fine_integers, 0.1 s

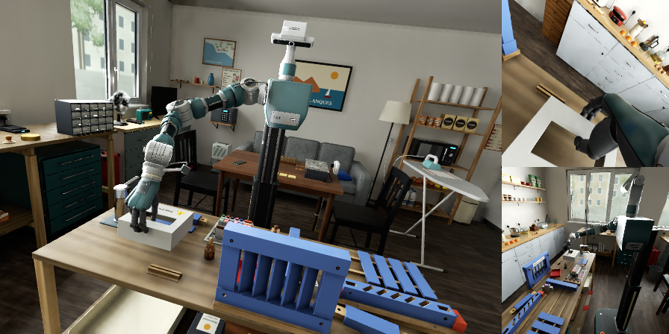R 602 -418 112, -15 4 -99, 97 -21 -15, 34, tips 15 22 124, 24 71 125, 6 71 125, -10 41 57, -22 42 52. Base. Camera 1271 -149 546, -96 3 -29, -1 99 14
60239,-41781,11221,-23449,-18969,1409,3358,1525,2235,12388,2403,7079,12544,646,7108,12463,-958,4095,5690,-2170,4174,5156,0,0,0

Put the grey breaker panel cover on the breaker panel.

58915,-38583,15112,-23406,-18944,1442,1850,1527,3639,12087,2240,6331,12334,615,6438,12266,-1009,4144,5651,-2141,4184,5134,0,1,-3
